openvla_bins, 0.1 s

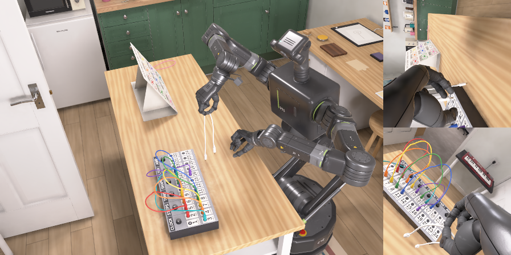R 68 -55 1502, 7 77 63, -88 35 -33, 0, tips 17 39 108, 19 51 108, 6 45 62, -10 43 56, -22 42 51. L 180 99 1540, -62 64 46, 6 62 -78, 24, tips 15 -27 124, 24 -66 125, 6 -66 125, -10 -40 66, -21 -39 60. Base. Camera 1213, -6 -77 -63

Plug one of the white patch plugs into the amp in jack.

128 129 129 128 128 128 2 128 128 128 128 128 128 128 128 128 128 128 128 128 128 128 122 125 143 128 123 127 65 128 128 128 128 128 128 128 128 128 128 128 128 128 128 128 128 128 128
